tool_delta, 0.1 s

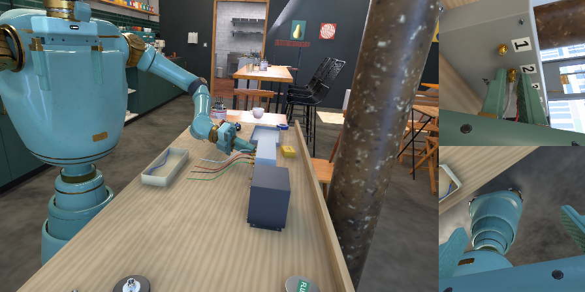R -305 94 598, 0 100 0, -50 0 -87, 110. L 125 334 870, 84 18 -51, -9 -88 -46, 15. Base. Camera 1255, 2 35 94, 100 -5 0

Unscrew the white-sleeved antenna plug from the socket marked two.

R500500500 L500500500501500501507 B500500500
